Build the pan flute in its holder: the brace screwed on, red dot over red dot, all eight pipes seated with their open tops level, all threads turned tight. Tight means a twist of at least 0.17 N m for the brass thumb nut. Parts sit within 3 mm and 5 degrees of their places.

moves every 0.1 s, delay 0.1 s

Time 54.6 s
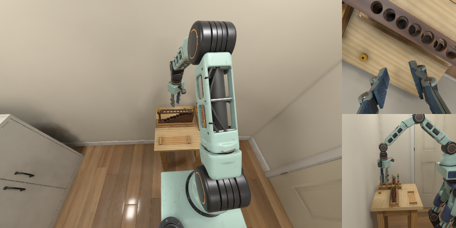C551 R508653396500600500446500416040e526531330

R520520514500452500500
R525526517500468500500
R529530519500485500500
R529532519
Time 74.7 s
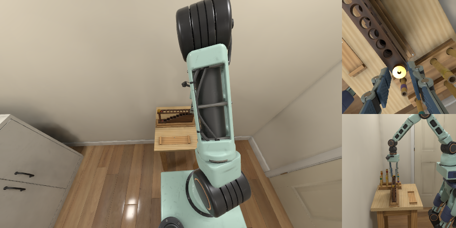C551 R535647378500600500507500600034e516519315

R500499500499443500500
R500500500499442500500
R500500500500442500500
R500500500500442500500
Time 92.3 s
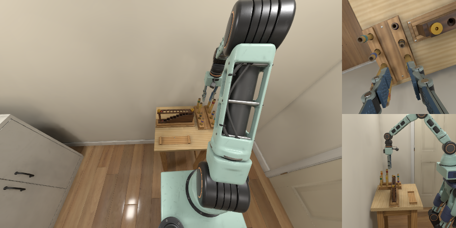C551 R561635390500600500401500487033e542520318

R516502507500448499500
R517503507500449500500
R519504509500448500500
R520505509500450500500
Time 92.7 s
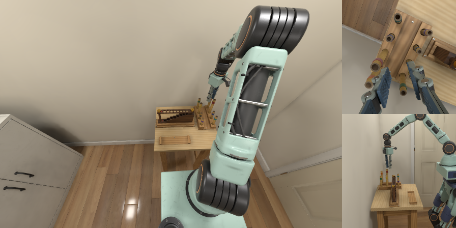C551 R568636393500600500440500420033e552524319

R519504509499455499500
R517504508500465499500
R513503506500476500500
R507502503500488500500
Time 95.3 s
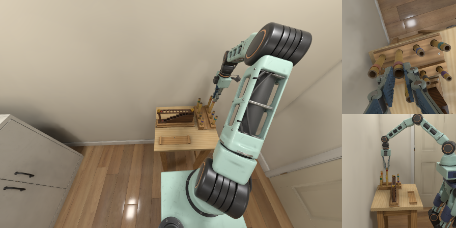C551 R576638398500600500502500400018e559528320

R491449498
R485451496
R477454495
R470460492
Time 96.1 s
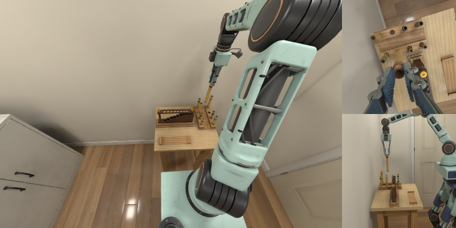C551 R554602393501600500503500400018e545513306

R451490489500499501500
R449494489
R449498488
R448501487
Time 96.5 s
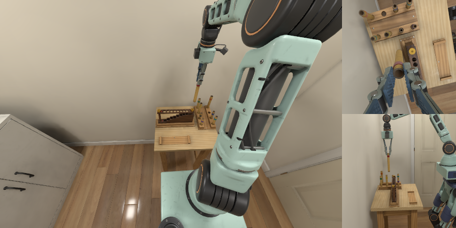C551 R533598387500600500503500400018e538509301

R448503487
R449505488
R449508488
R450509489
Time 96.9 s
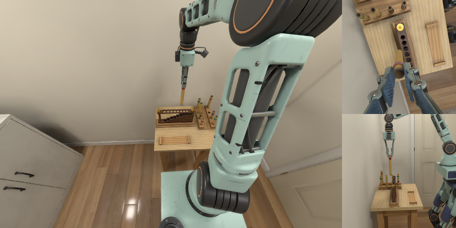C551 R510600382501600500504500400018e531508300

R452511489
R457511490
R467509492
R478506494
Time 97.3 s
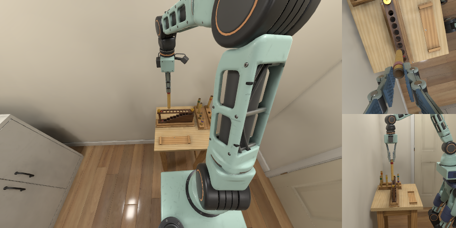C551 R490604377501600500504500400018e526509301

R489503497
hold
hold
hold
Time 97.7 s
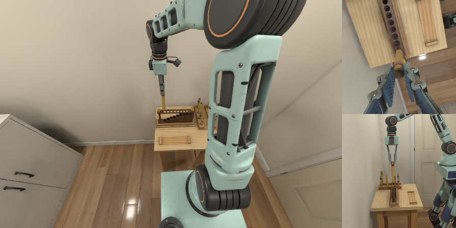C551 R486605376500600500503500400018e525509302

R502505500
R503511500
R503513501
R501514501
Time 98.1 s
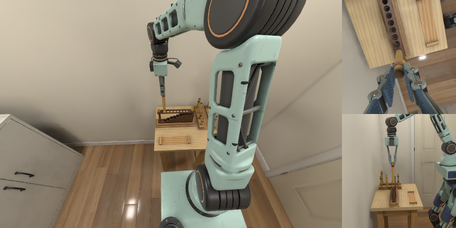C551 R487608376500600500504500400018e525510303

R500520500
R499527500
R499537500
R499544500
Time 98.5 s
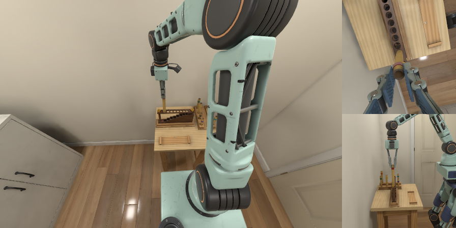C551 R487616377500600501503501400018e524512307

R500544499
R500542499
R500537500
R500531500500500500500
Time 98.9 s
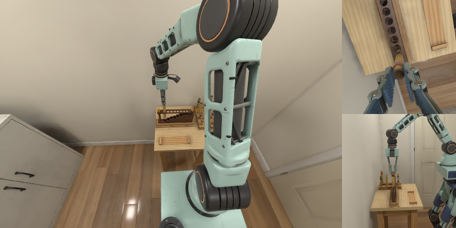C551 R487630377500600500503500400018e523515312

R500524499
R500520500
R499518500
R499518500
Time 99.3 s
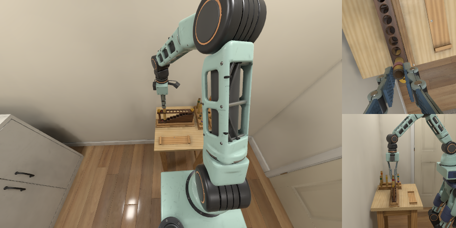C551 R487636377500600501503501400018e523517315

R500518500
R500517500
R500516500
R499516500
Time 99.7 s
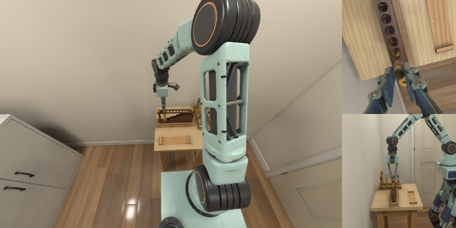C551 R487640377500600500503500400018e522518316

R500516500
R500515500
R500513500
hold
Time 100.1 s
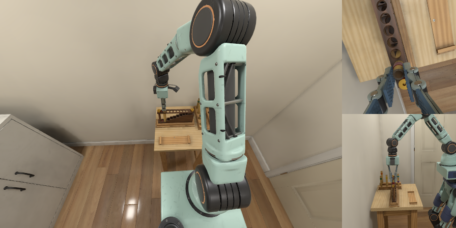C551 R486642377500600500503500400018e522519317

hold
R500505500
R500500500
R500499500
R500498500500500501514
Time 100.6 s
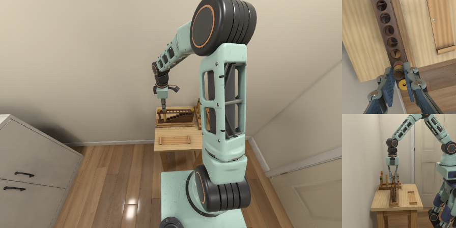C551 R487642376500600500503500400018e522519316

hold
hold
hold
hold
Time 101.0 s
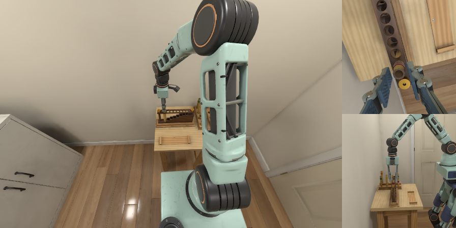C551 R487642376499600500503500400033e523518316

hold
R500491500
R501484500
R507485502
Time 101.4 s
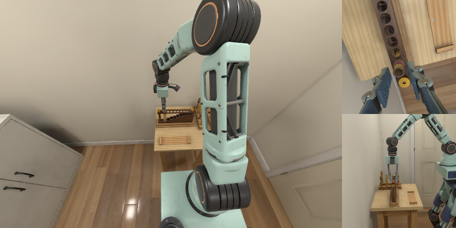C551 R487638376499600500504500400033e523517314

R515490506
R527495512
R538499515
R546501518
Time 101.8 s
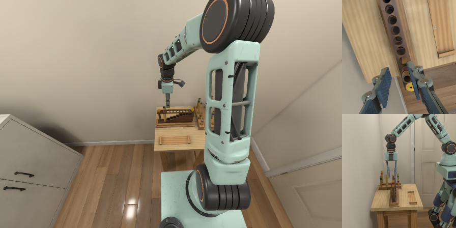C551 R498635380499600500503500400033e529516314

R548502519500500499500
R548503519
R548503519
R549503519
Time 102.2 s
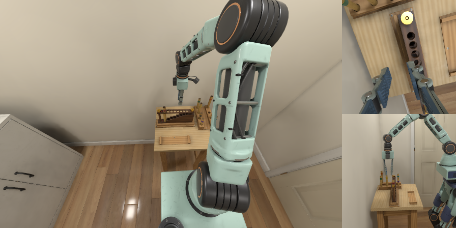C551 R519636389500600500504500400033e537519317

R549504519
R548504519
R548504520
R547505519
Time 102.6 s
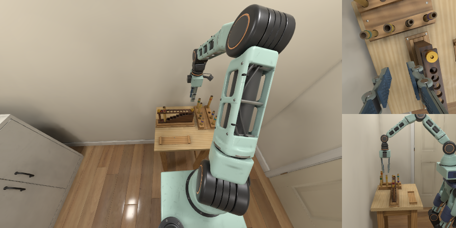C551 R540638397499600500504500400033e546524322

R548505519
R549505519
R548504519
R545505518
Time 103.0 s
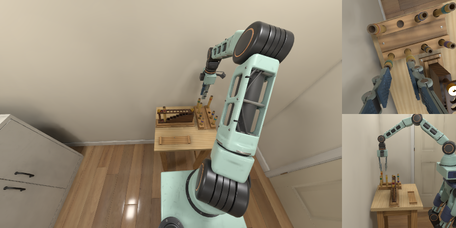C551 R561640406499600500504500400033e555533327

R540504516
R531503513500500499500
R521502509
R511502505
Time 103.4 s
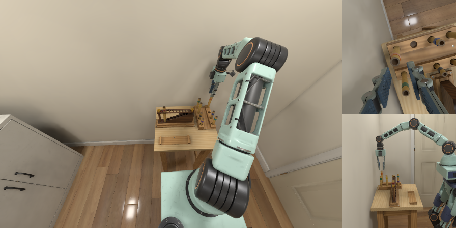C551 R575641412499600500504500400033e561541331

R504501501
hold
hold
R499509500
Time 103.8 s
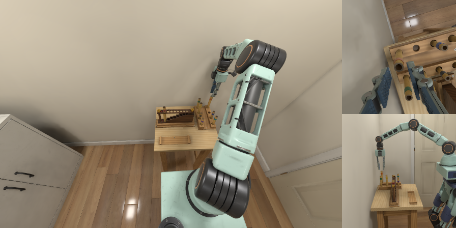C551 R576641412500600500504500400033e561542331

R499517501
R500519501
R501515500
R500509499
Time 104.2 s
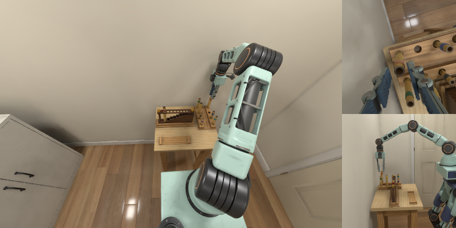C551 R576648412500600500504500400033e562545333

hold
hold
R500499500500500500477
hold
R500500500
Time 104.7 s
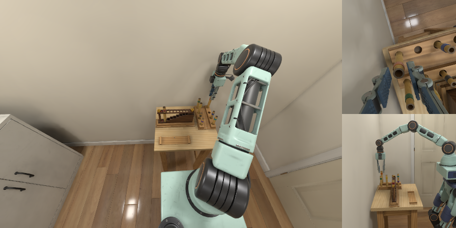C551 R576649412500600500504500400029e562545333

hold
hold
hold
hold
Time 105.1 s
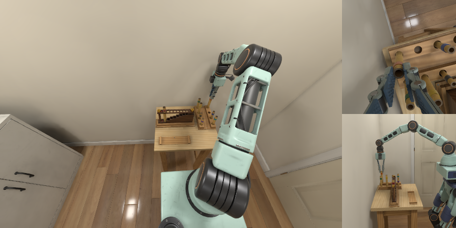C551 R576649412500600500504500400018e562545333

hold
R500488500
R500474500
R497459499
R493452497
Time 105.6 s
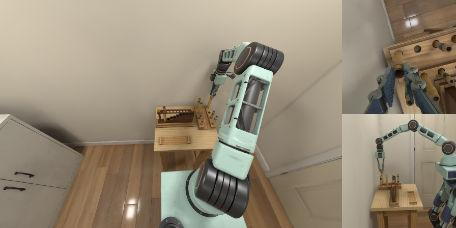C551 R576642412500600500504500400018e561540330

R485450494
R477453490
R469458486
R463465483
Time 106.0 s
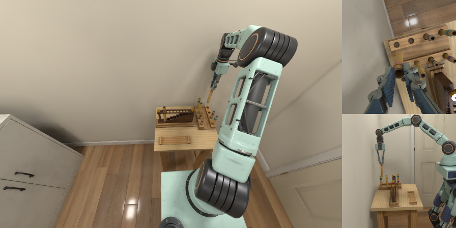C551 R568621409500600501504501400018e555529323

R457472482
R454478481
R452483480
R452487479
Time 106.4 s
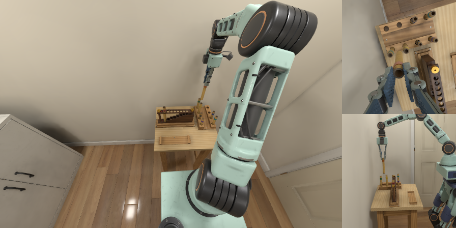C551 R549609400501600501504501400018e546518314

R452490479
R450493479
R450496479500500501500
R449499479
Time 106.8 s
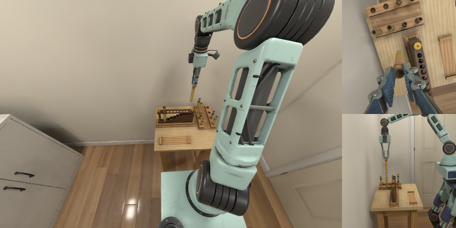C551 R528605391501600500504500400018e538512306

R449501478
R451503479
R454505480
R458507481
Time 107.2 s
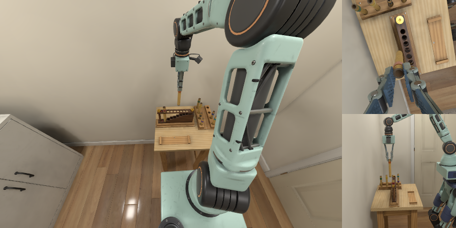C551 R506606381501600501504501400018e531509302

R466509486
R477509491
R490505496
hold
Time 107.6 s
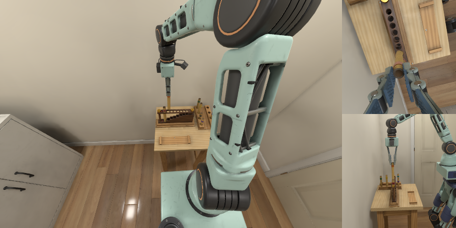C551 R493610376501600500504500400018e528509302

hold
hold
R500506501
R501512501
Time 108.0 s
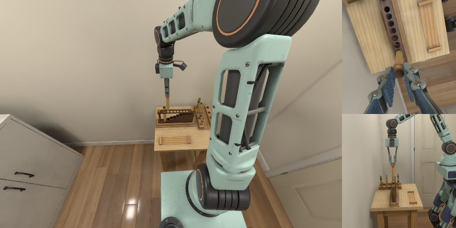C551 R493610376500600500504500400018e528509302

R501514501
R500515500
R500522500
R500531500
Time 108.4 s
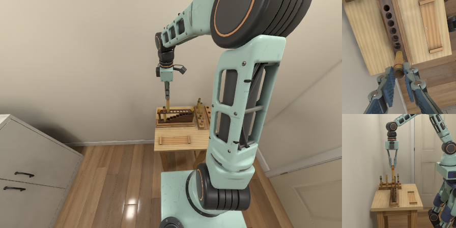C551 R493616376500600501504501400018e528510305

R500541500
R500543500
R500539500
R500533500
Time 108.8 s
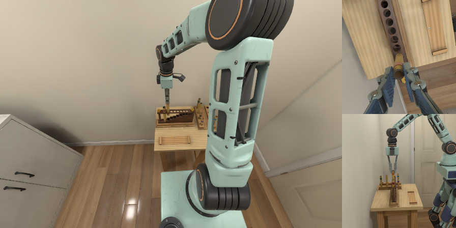C551 R493629377500600500503500400018e527514311

R500527500
R500522500
R500519500
R500517500
